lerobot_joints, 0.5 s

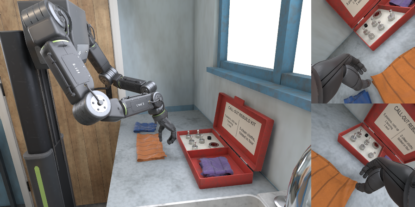R joints 21 19 -52 87 12 -71 50, 451 -72 82, -26 0 -96, 96 0 -26, 22, tips 12 22 105, 18 57 105, 3 56 105, -11 57 102, -24 58 92. L joints 17 28 -47 91 16 -68 45, 449 148 82, -26 0 -96, -96 -1 26, 23, tips 13 -22 104, 17 -57 105, 3 -57 105, -11 -57 102, -23 -58 92. Torso joints 936. Base. Camera 348 -926 514, 8 96 -28, 99 -9 -5
{"right_j1.pos": 21.3, "right_j2.pos": 18.8, "right_j3.pos": -52.5, "right_j4.pos": 86.5, "right_j5.pos": 11.6, "right_j6.pos": -71.3, "right_j7.pos": 50.1, "right_grip.pos": 28, "right_thumb_x.pos": 12.4, "right_thumb_y.pos": 21.7, "right_thumb_z.pos": 104.7, "right_index_x.pos": 17.7, "right_index_y.pos": 56.7, "right_index_z.pos": 105.1, "right_middle_x.pos": 3.1, "right_middle_y.pos": 56.4, "right_middle_z.pos": 105.2, "right_ring_x.pos": -10.9, "right_ring_y.pos": 56.7, "right_ring_z.pos": 101.8, "right_little_x.pos": -23.5, "right_little_y.pos": 58.3, "right_little_z.pos": 91.8, "left_j1.pos": 17.4, "left_j2.pos": 28.1, "left_j3.pos": -46.7, "left_j4.pos": 91.2, "left_j5.pos": 16.4, "left_j6.pos": -68.1, "left_j7.pos": 45.2, "left_grip.pos": 28, "left_thumb_x.pos": 12.8, "left_thumb_y.pos": -21.7, "left_thumb_z.pos": 104.2, "left_index_x.pos": 17.3, "left_index_y.pos": -56.6, "left_index_z.pos": 105.1, "left_middle_x.pos": 3.0, "left_middle_y.pos": -57.2, "left_middle_z.pos": 105.1, "left_ring_x.pos": -10.8, "left_ring_y.pos": -56.8, "left_ring_z.pos": 102.3, "left_little_x.pos": -23.0, "left_little_y.pos": -58.2, "left_little_z.pos": 92.1, "t1.pos": 935.7, "forward.pos": 0.0, "left.pos": 0.0, "turn_left.pos": 0.0}

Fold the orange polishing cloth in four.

{"right_j1.pos": 21.0, "right_j2.pos": 20.0, "right_j3.pos": -53.8, "right_j4.pos": 87.8, "right_j5.pos": 12.3, "right_j6.pos": -68.4, "right_j7.pos": 46.7, "right_grip.pos": 57, "right_thumb_x.pos": 12.4, "right_thumb_y.pos": 8.2, "right_thumb_z.pos": 104.7, "right_index_x.pos": 17.7, "right_index_y.pos": 70.3, "right_index_z.pos": 105.1, "right_middle_x.pos": 3.1, "right_middle_y.pos": 70.1, "right_middle_z.pos": 105.2, "right_ring_x.pos": -10.4, "right_ring_y.pos": 69.0, "right_ring_z.pos": 102.3, "right_little_x.pos": -23.6, "right_little_y.pos": 73.1, "right_little_z.pos": 91.9, "left_j1.pos": 16.7, "left_j2.pos": 29.2, "left_j3.pos": -46.6, "left_j4.pos": 92.7, "left_j5.pos": 16.3, "left_j6.pos": -67.6, "left_j7.pos": 45.1, "left_grip.pos": 28, "left_thumb_x.pos": 12.7, "left_thumb_y.pos": -21.2, "left_thumb_z.pos": 104.4, "left_index_x.pos": 17.5, "left_index_y.pos": -57.5, "left_index_z.pos": 104.9, "left_middle_x.pos": 3.1, "left_middle_y.pos": -56.4, "left_middle_z.pos": 105.2, "left_ring_x.pos": -10.7, "left_ring_y.pos": -56.6, "left_ring_z.pos": 102.3, "left_little_x.pos": -23.0, "left_little_y.pos": -58.4, "left_little_z.pos": 92.2, "t1.pos": 935.7, "forward.pos": 0.1, "left.pos": -0.1, "turn_left.pos": 0.0}
